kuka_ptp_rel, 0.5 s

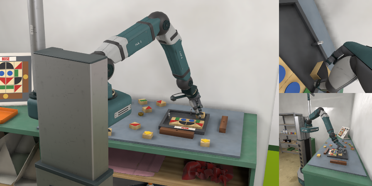R joints 14 62 89 -14 -36, 694 -160 57, 10 -39 -92, 97 25 0, 22, tips 15 22 124, 15 72 126, 7 45 63. Torso joints 760. Base. Camera -1081 -833 821, 82 47 -33, 51 -86 2

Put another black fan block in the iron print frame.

PTP_REL {A1 0.57, A2 2.52, A3 -2.05, A4 -0.86, A5 -0.99}
GRIP(7.9)
SET_thumb({thumb_x -0.8, thumb_y -10.5, thumb_z 2.0})
SET_index({index_x -1.1, index_y 9.7, index_z 2.1})
